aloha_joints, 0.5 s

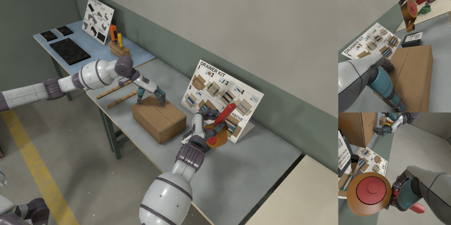R joints 80 61 -40 93 88 -14 -86, 939 -422 289, 96 -18 -20, 23 93 28, 16, tips 22 38 153, 32 73 154, 6 74 154. L joints 94 23 -50 83 59 -74 0, 883 8 123, 2 -1 -100, -72 70 -3, 111, tips 21 7 154, 30 -124 154, 6 -124 154. Torso joints 390. Base. Camera 361 -809 1009, 44 55 -71, 78 -63 0
[1.637, 0.407, -0.870, 1.444, 1.036, -1.294, -0.001, 0.93, 0.021, 0.007, 0.154, 0.030, -0.124, 0.154, 0.006, -0.124, 0.154, 1.401, 1.072, -0.699, 1.620, 1.538, -0.241, -1.493, 0.13, 0.022, 0.038, 0.153, 0.032, 0.073, 0.154, 0.006, 0.074, 0.154, 0.390, 0.000, 0.000, 0.000]

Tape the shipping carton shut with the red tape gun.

[1.629, 0.406, -0.872, 1.433, 1.034, -1.282, -0.009, 0.81, 0.020, 0.003, 0.154, 0.030, -0.124, 0.154, 0.005, -0.123, 0.155, 1.373, 1.046, -0.728, 1.802, 1.440, -0.202, -1.588, 0.01, 0.027, 0.074, 0.139, 0.029, 0.051, 0.145, 0.006, 0.063, 0.149, 0.390, 0.000, 0.000, 0.000]
